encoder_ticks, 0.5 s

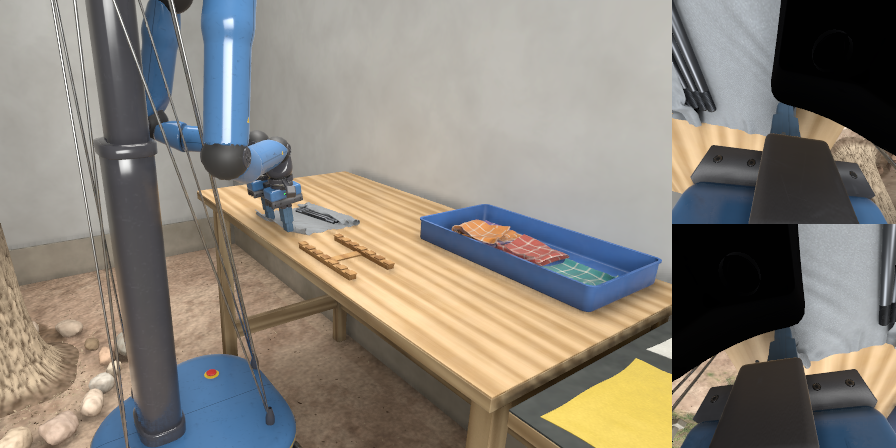R joints -45 -19 107 -6 -83 -45, 278 -49 14, 14 0 -99, 99 0 14, 0. L joints -41 -21 109 -6 -82 -49, 279 73 15, 15 0 -99, -99 0 -15, 0. Torso joints 770. Base. Camera -331 -1233 478, 52 79 -32, 84 -54 1
1535,1836,3270,1982,1103,1539,0,1584,1805,3293,1982,1119,1493,0,770,0,0,2048

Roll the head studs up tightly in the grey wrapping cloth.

1518,1825,3277,1981,1105,1555,0,1566,1793,3300,1982,1119,1511,0,770,0,0,2048
